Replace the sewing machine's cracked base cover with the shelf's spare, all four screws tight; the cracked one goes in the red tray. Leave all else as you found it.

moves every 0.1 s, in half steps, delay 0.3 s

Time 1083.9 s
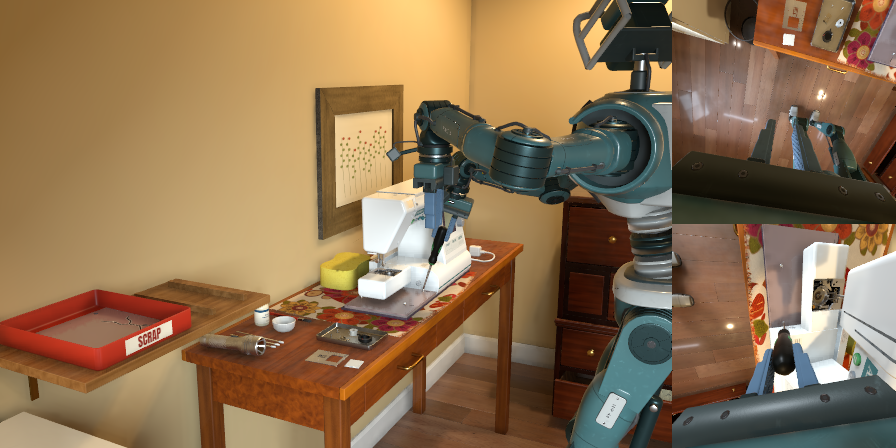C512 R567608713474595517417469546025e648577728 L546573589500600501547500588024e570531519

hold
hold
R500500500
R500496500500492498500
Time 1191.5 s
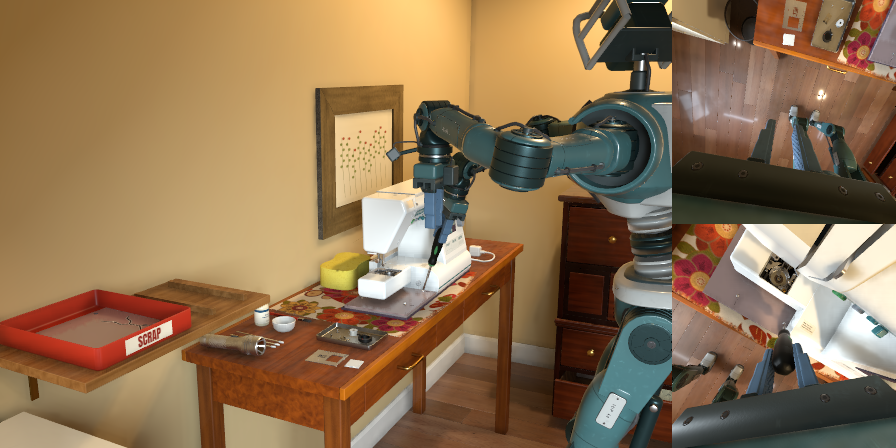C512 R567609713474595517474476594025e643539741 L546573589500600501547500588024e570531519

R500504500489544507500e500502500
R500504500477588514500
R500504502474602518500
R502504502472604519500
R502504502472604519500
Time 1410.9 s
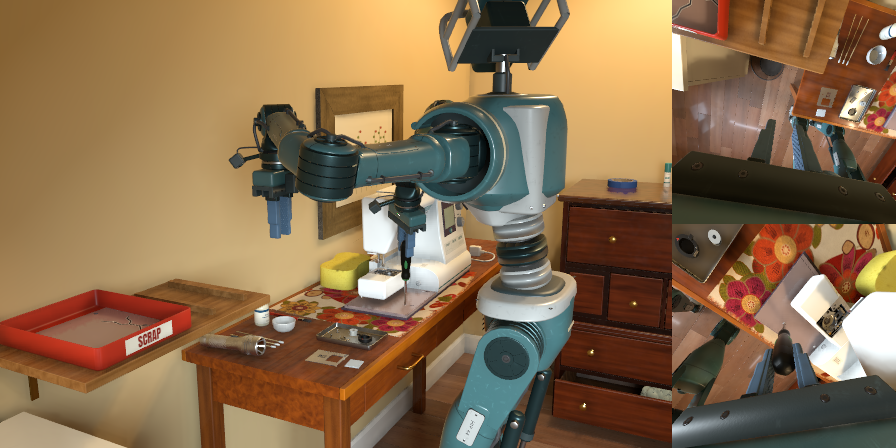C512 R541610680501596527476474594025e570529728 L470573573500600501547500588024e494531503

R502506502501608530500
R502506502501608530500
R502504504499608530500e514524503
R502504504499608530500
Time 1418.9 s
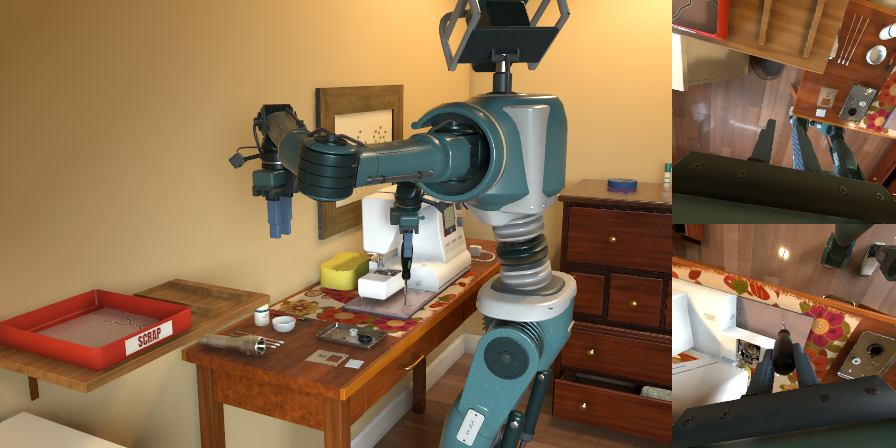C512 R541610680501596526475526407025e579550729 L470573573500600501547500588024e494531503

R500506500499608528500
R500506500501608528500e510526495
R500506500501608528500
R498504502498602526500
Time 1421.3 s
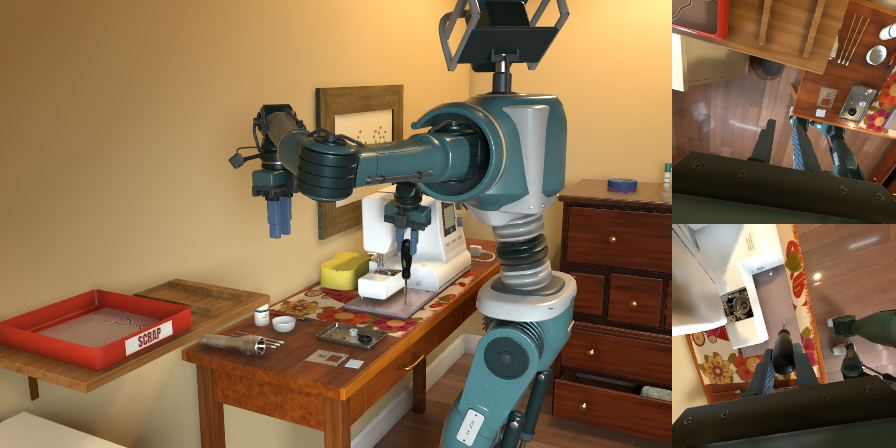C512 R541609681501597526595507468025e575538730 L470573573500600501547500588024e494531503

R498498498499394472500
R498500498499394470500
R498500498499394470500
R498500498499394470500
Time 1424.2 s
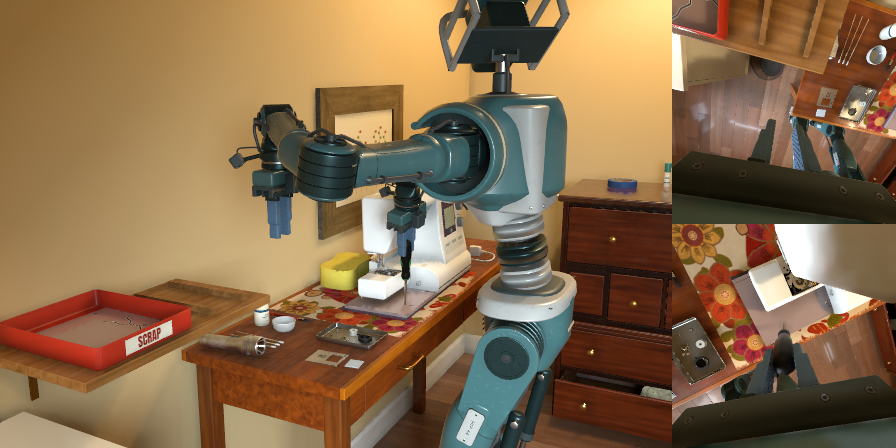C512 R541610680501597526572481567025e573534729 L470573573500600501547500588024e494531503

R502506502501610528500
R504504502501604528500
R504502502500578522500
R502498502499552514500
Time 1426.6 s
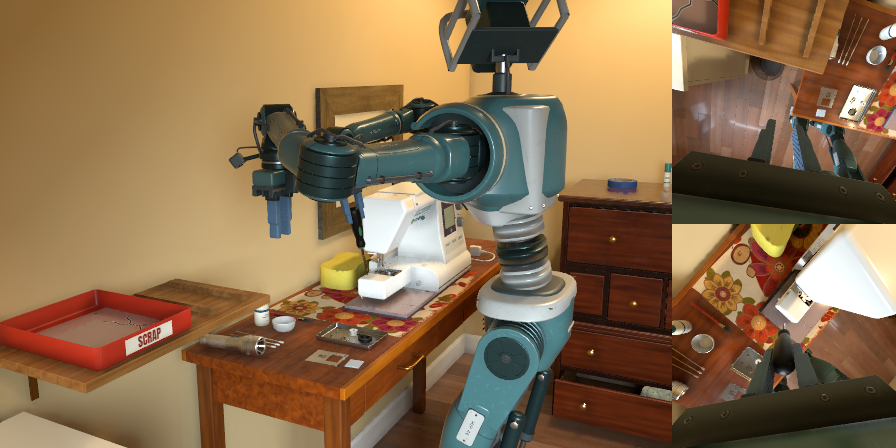C512 R503587682521596521584472546025e552526715 L470573573500600500547500588024e494532503

R480530548477450486500
R502540546473444488500
R514544545471440489500
R518544545471440491500
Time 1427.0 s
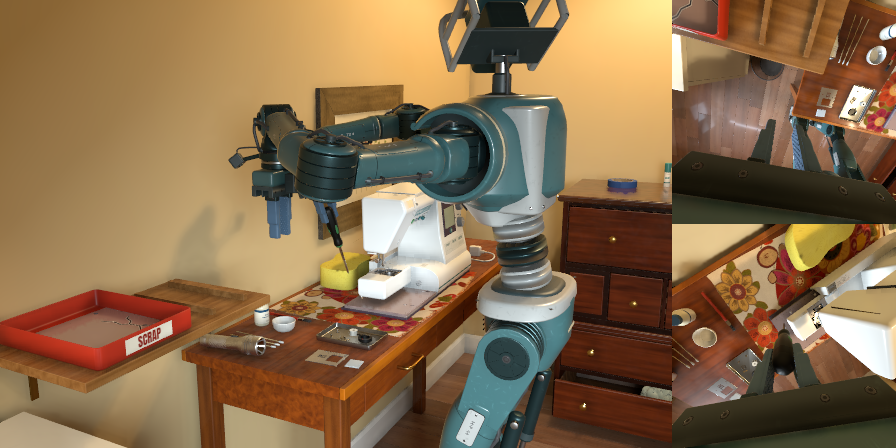C512 R491591693528595514562471573025e547530710 L470573573500600501547500588024e494531503

R516540541471446493500
R513534535475454494500
R510524521484468495500
R505512512492482497500
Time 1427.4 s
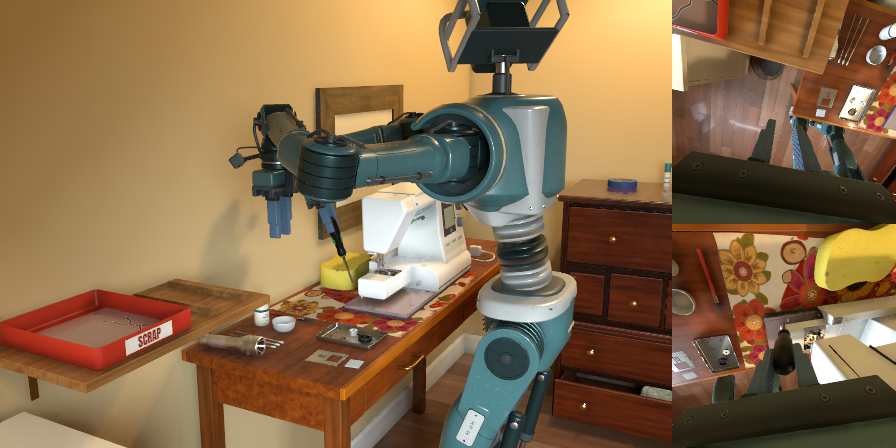C512 R494599702530595507527485595025e550535713 L470573573500600501547500588024e494531503

hold
R500500502498498500500
R500500500
hold
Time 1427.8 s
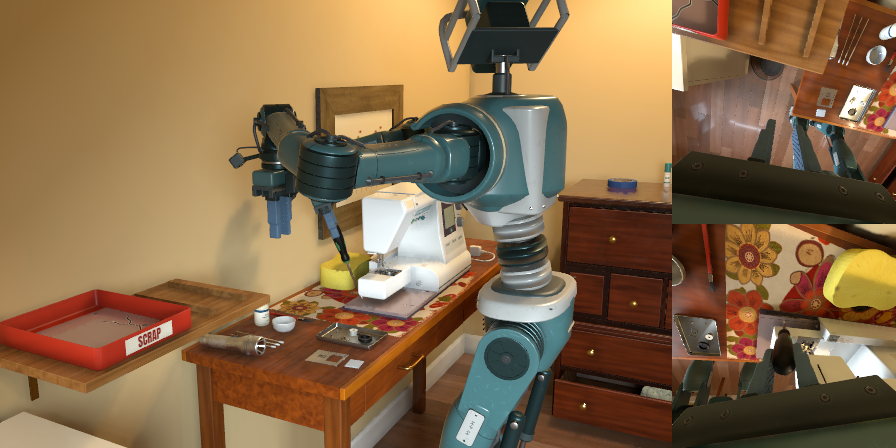C512 R496603706532595503507495600025e551538715 L470573573500600501547500588024e494531503

hold
R502518498
R504536496
R506536497
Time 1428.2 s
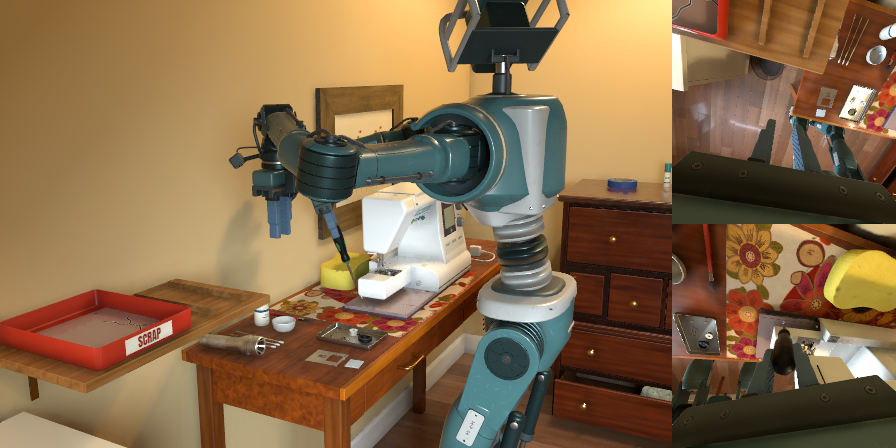C512 R496603706531595502506496600025e552538715 L470573573500600501547500588024e494531503

R506522499
R504510500
hold
hold
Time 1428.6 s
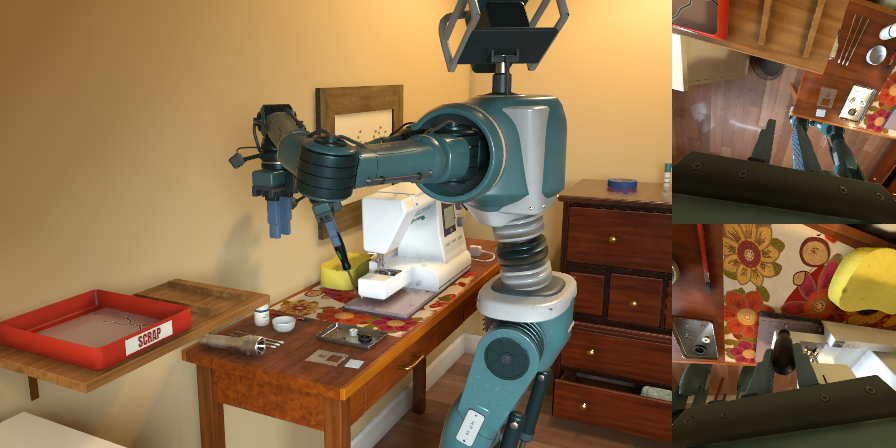C512 R497610706531595502506496600025e552541715 L470573573500600501547500588024e494531503

R500496500
R498486500
R506486501
R514492501
R512498501
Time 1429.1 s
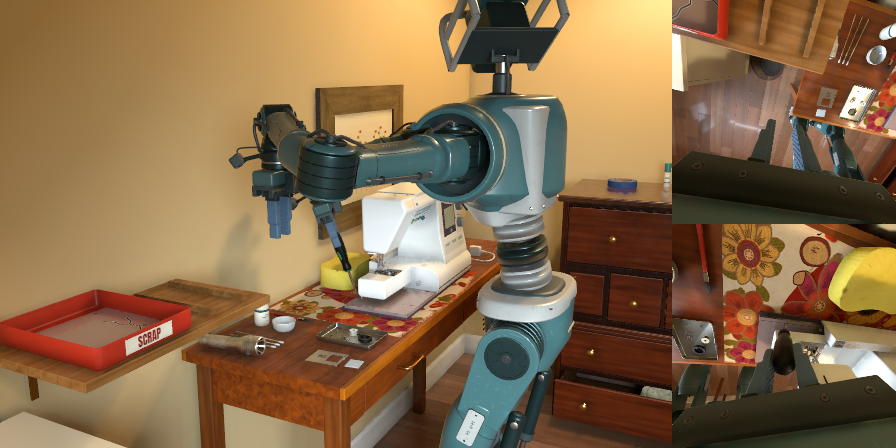C512 R497610706532595502506495600025e552541714 L470573573500600501547500588024e494531503

hold
hold
hold
R498500498
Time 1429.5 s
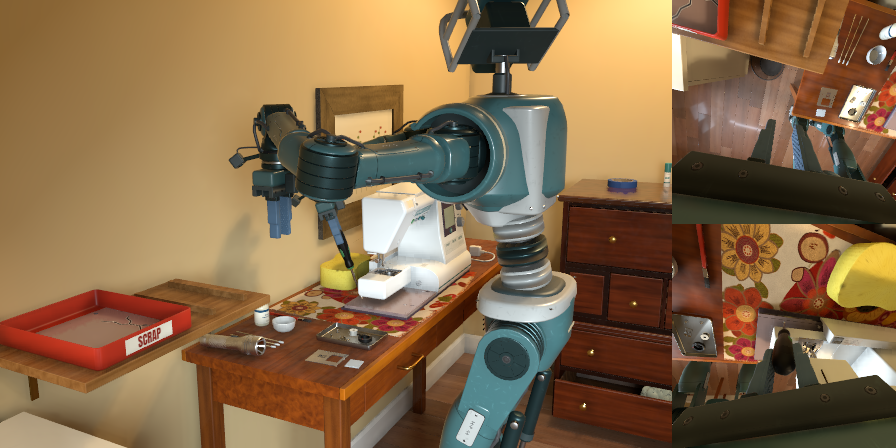C512 R499608706531595502506496600025e554540716 L470573573500600501547500588024e494531503

R500504500
R502508500
hold
hold
R500502500
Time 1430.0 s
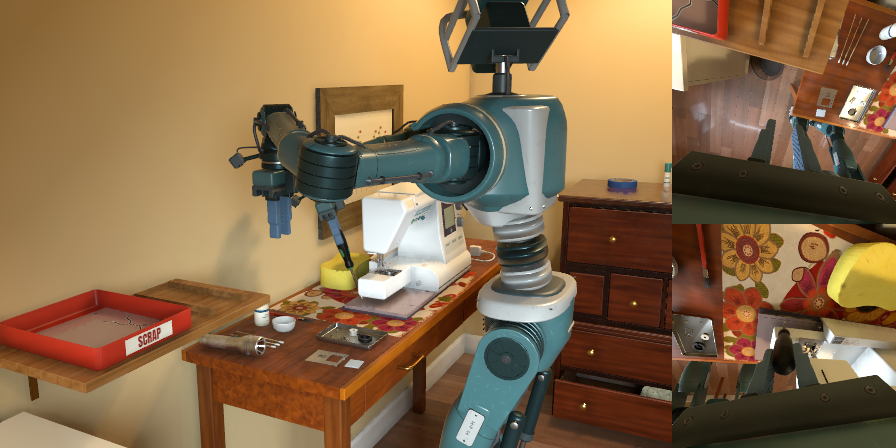C512 R498608706531595502506496600025e553540716 L470573573500600501547500588024e494531503

R498498500
R500496500
hold
hold
hold
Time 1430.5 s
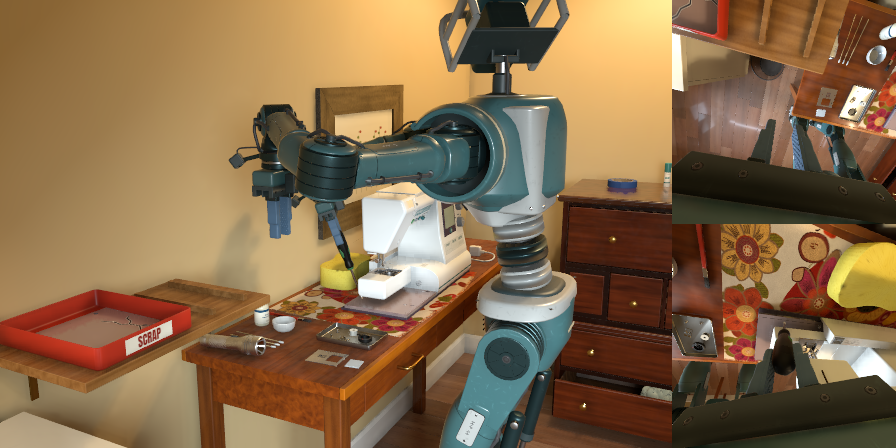C512 R498608706531595502506496600025e553540716 L470573573500600501547500588024e494531503

R500500502
hold
R502504502
R504508500
hold
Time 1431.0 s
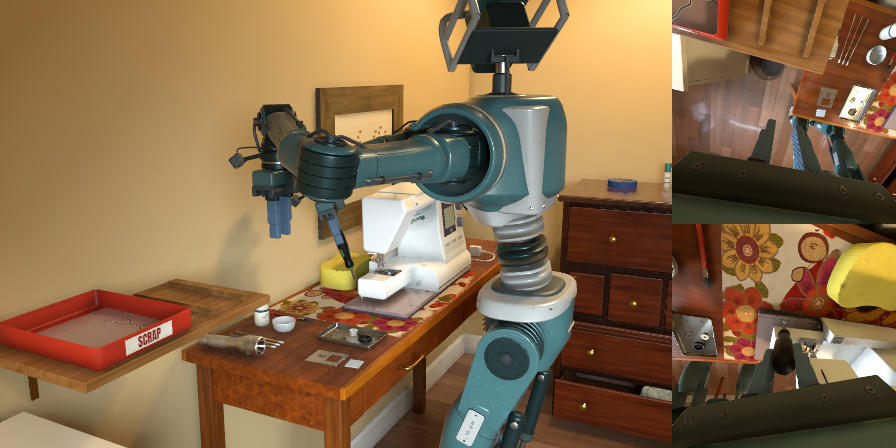C512 R498608706531595502506496600025e554540716 L470573573500600501547500588024e494531503

hold
R500504500
R502506500502506500500
R502506502514542501500
R502506502528582503500
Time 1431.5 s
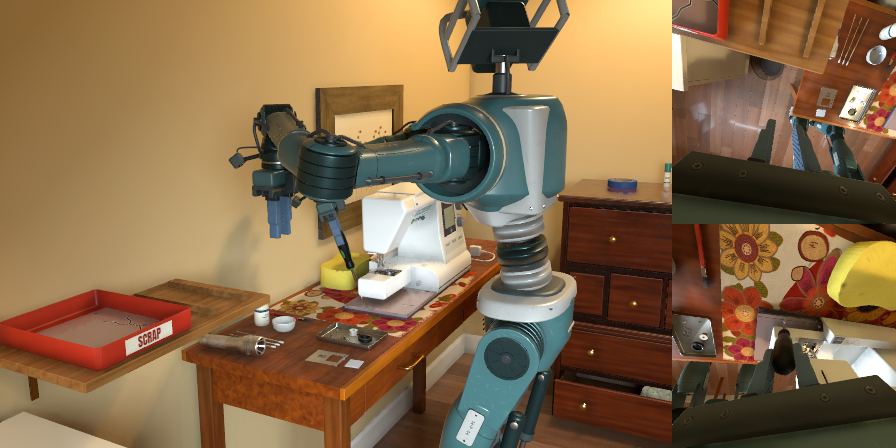C512 R499608706532595502506495600025e554541716 L470573573500600501547500588024e494531503

R502504502534602503500
R502504502536606503500
R502506502536606503500
R502504502536604503500e500492500
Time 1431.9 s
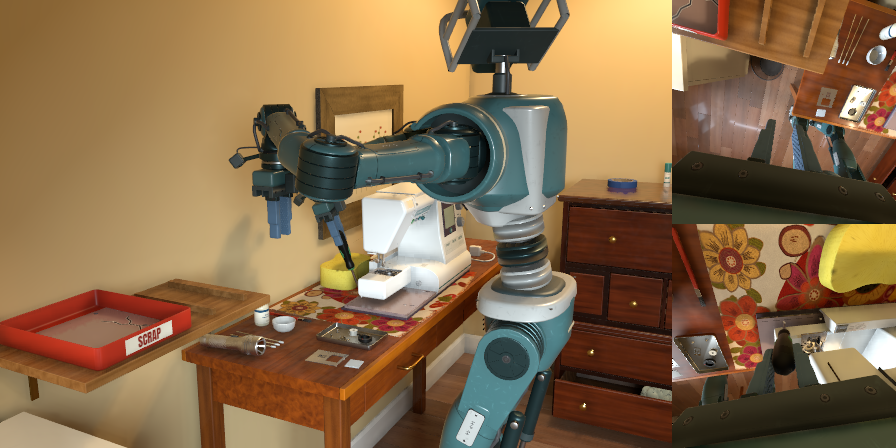C512 R499608706532595503545483587025e554541716 L470573573500600501547500588024e494531503

R502504502536604503500
R502504502536604503500
R502504500536604503500
R504504500534598503500
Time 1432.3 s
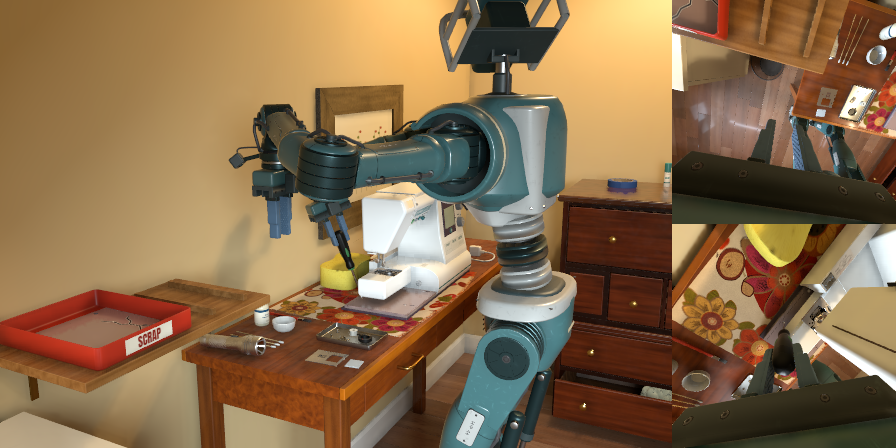C512 R499608706532595502589469533025e554540716 L470573573500600501547500588024e494531503

R502504500520560502500
R502504502506522501500
hold
hold
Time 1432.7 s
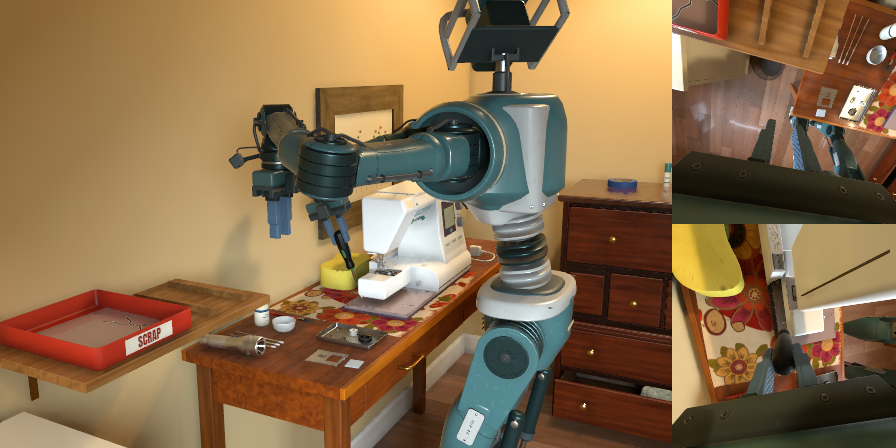C512 R499608706532595503585473454025e554539716 L470573573500600501547500588024e494531503

R502504500514542503500
R504504500530586503500
R504504500534602503500
R502506502534604503500
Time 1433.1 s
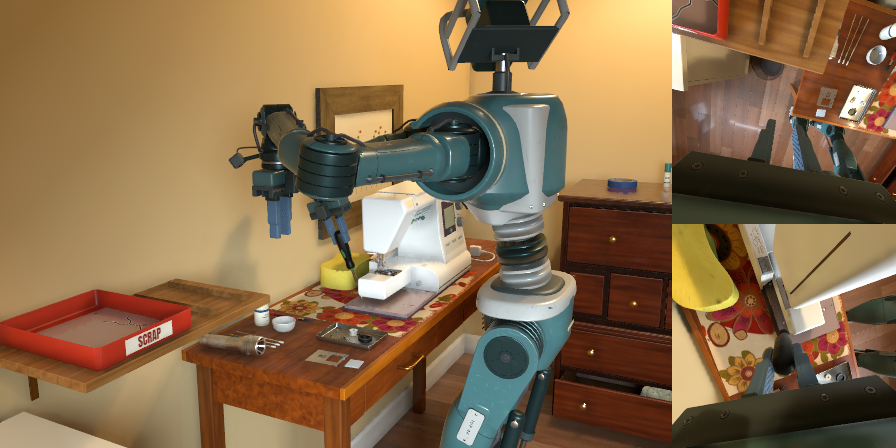C512 R500608706532595502578475442025e554539717 L470573573500600501547500588024e494531503

R502506500536604503500
R502506500536604503500e498496500
R502506500536604503500
R502506502532598503500
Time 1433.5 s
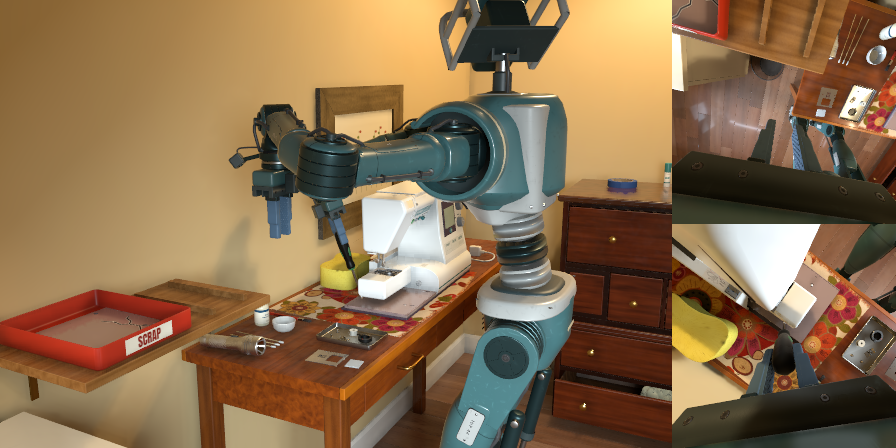C512 R500608706532595502514497401025e554539717 L470573573500600501547500588024e494531503

R502506502520560502500
R502506502508522501500
hold
hold
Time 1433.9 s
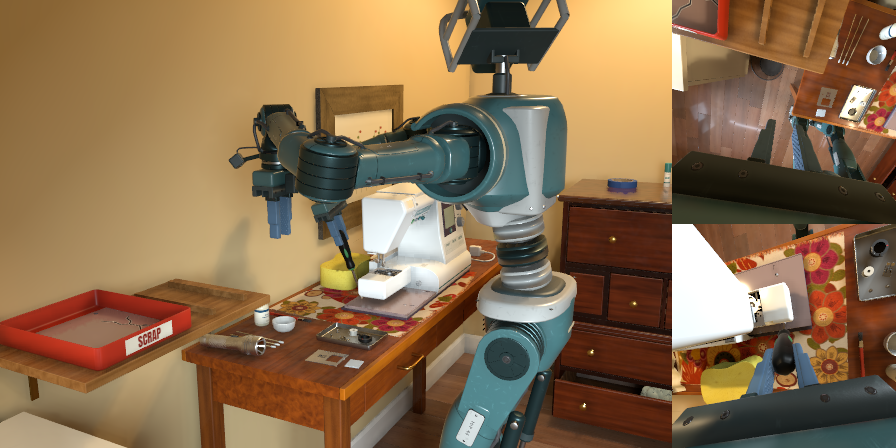C512 R500608706531595502450518415025e554538717 L470573573500600501547499588024e494532503

R500506500514542501500
R500506500530586501500
R500506500536602503500
R500506500536604503500
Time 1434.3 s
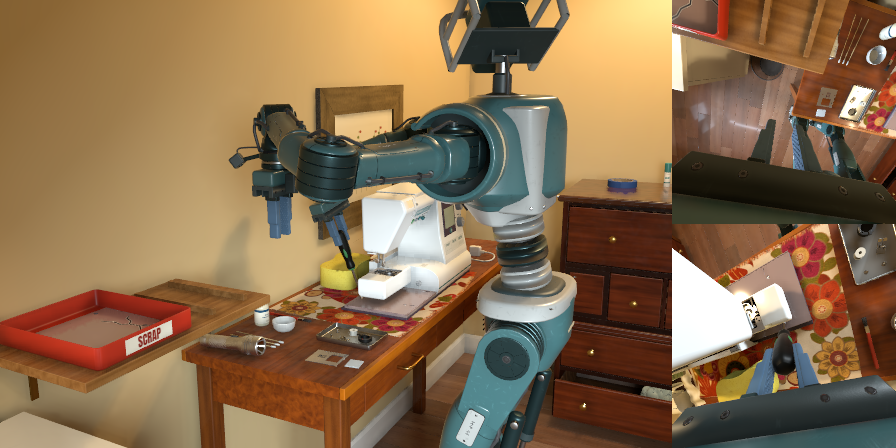C512 R500608706531595502439522424025e554538717 L470573573500600501547500588024e494531503

R500506502536604503500
R500506502536604503500e498492498
R502506502536604503500
R502506502536604503500
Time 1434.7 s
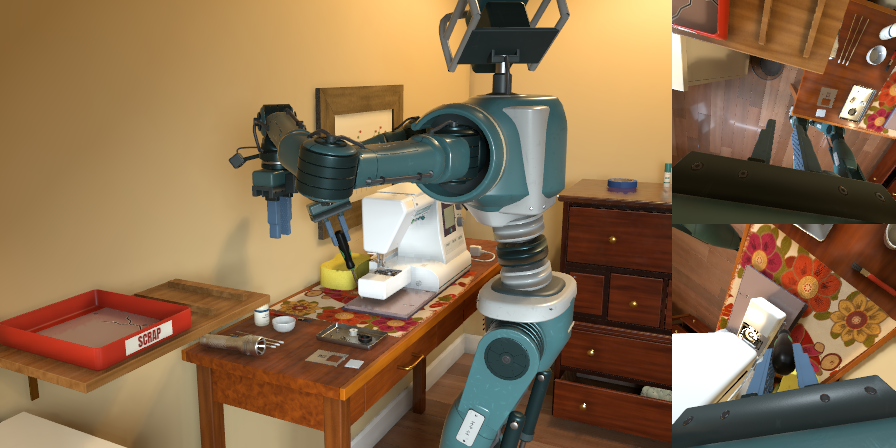C512 R499608705532595502405532494025e553537716 L470573573500600501547500588024e494531503

R500506502536604503500
R500506502532596501500
R502506502520560500500
R502504502508522501500
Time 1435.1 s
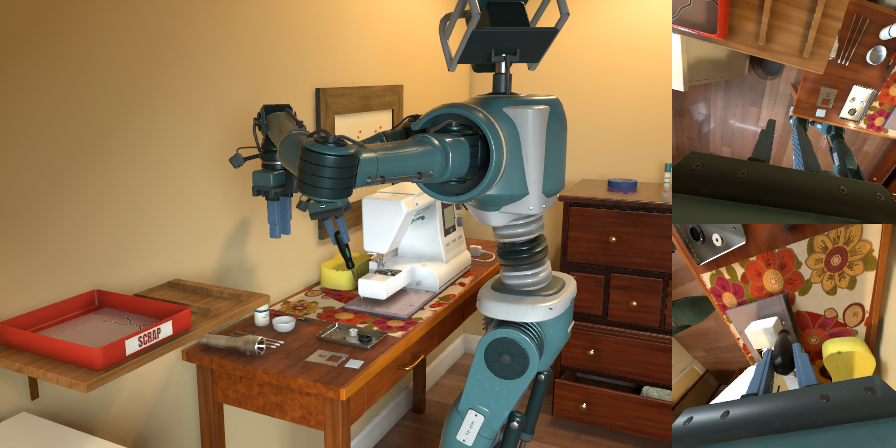C512 R499608705531595502432521570025e553536716 L470573573500600501547500588024e494531503

hold
hold
R502500502
R500498502498492500500
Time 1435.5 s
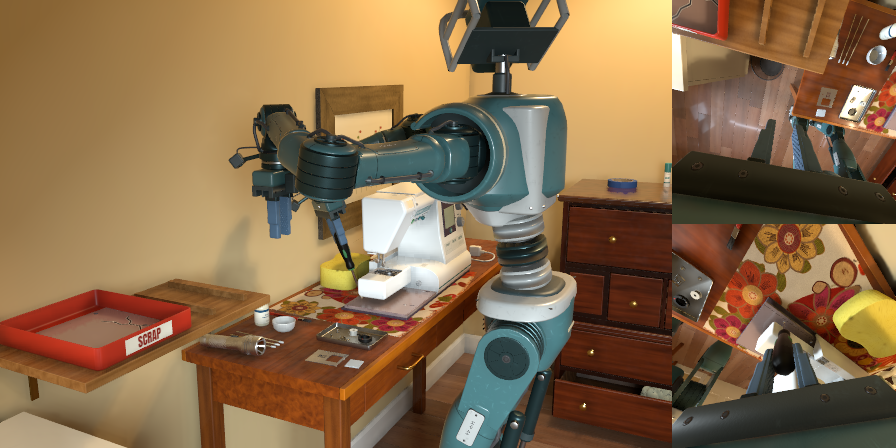C512 R499609705531595503462510592025e553536716 L470573573500600501547500588024e494531503

R500496500486456497500
R500496500472416497500
R502498500466398497500
R502500500466396497500
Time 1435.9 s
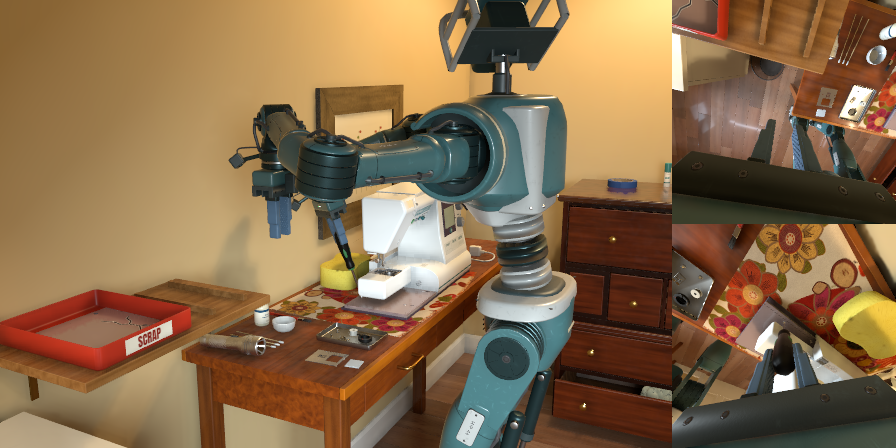C512 R499608706531595502450515585025e553536716 L470573573500600501547500588024e494531503

R502500498466396497500
R500498498466398497500
R500498500464398497500
R502500502464396497500
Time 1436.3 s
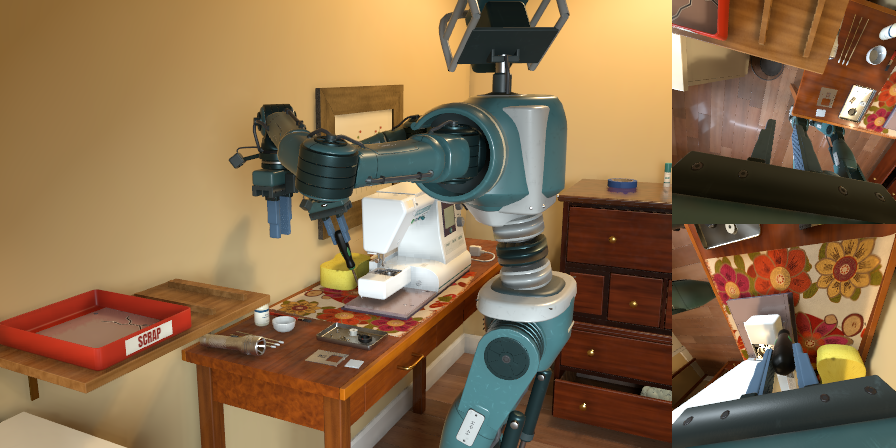C512 R500608705532595503407531520025e553537716 L470573573500600501547500588024e494531503

R502500502464396497500
R500498500466396497500
R500500500466396497500e502496500
R502500500464396497500
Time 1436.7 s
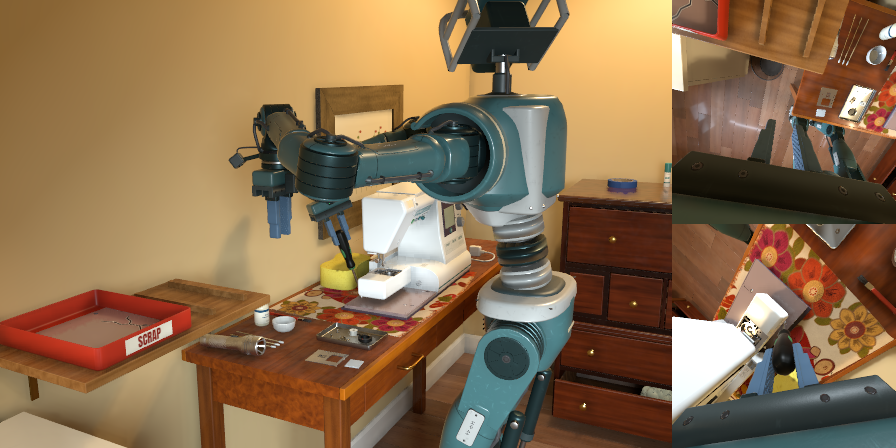C512 R500608706532595502423527442025e554538717 L470573573500600501547500588024e494531503

R500500502464396497500
R500500502464396497500
R500500502464396497500
R500500502464396497500
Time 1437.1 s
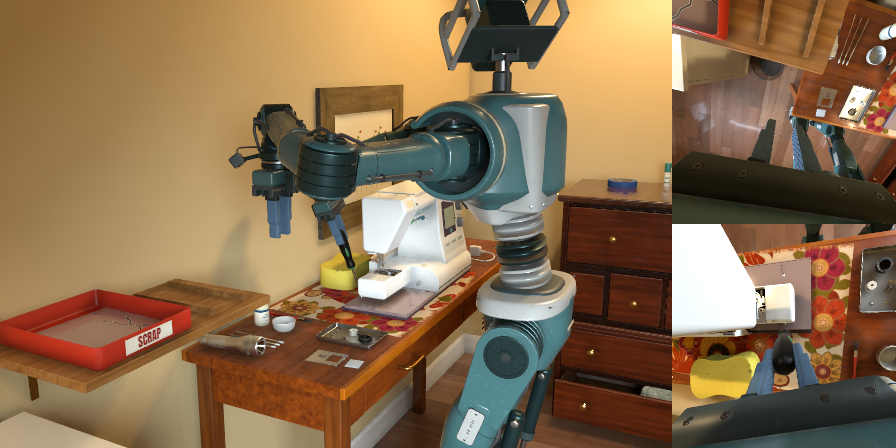C512 R500608706532595503489506401025e554538717 L470573573500600501547500588024e494531503

R498500502466396497500
R498500502466396497500
R498500502464396497500
R498500502464396497500
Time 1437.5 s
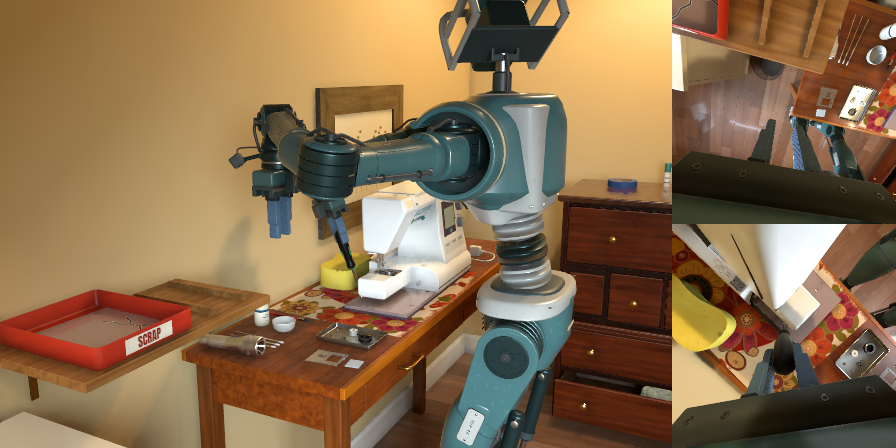C512 R500608706532595502562481424025e554539717 L470573573500600501547500588024e494531503

R498500500466396497500
R498500498466396497500
R498500498464396497500
R498500500464396497500
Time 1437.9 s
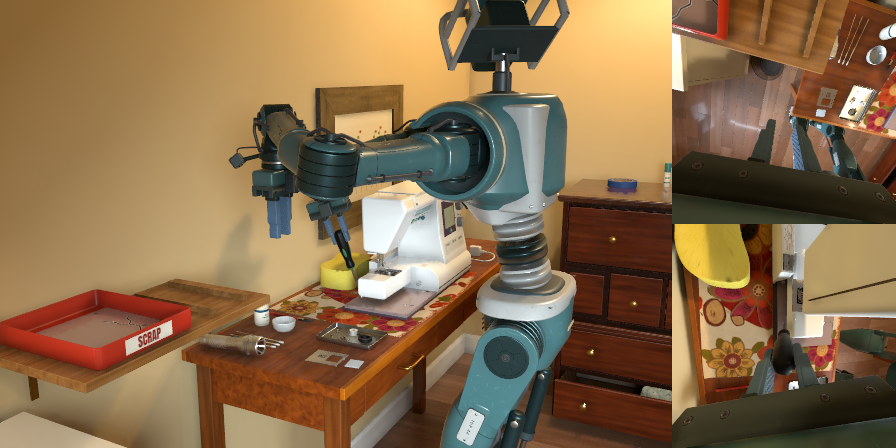C512 R499608707532595503595469497025e554540717 L470573573500600501547500588024e494531503

R500500500466396497500
R500500498466396497500
R500500498464396497500
R498500498466404497500
